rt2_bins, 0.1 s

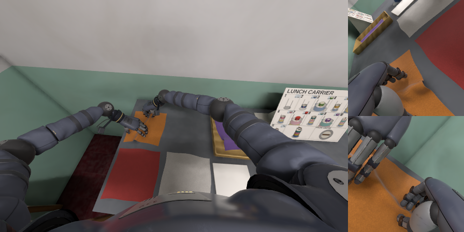R 600 80 15, 1 3 -100, 33 94 3, 15, tips 16 32 123, 21 62 125, 4 62 125, -12 56 122, -27 59 109. L 475 165 23, -1 -4 -100, 33 94 -4, 89, tips 16 5 124, 21 -97 127, 4 -101 125, -13 -102 122, -27 -98 106. Base. Head -9 54. Camera 122 -10 656, 58 -9 -81, -15 -99 0

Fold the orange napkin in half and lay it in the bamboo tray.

0 128 128 128 128 128 128 210 128 128 128 128 128 128 128 128 128 128 128 128 128 128 128 127 123 131 130 128 128 25 128 128 128 128 129 128 128 129 129 128 129 128 128 129 129 128 128 128 128 128
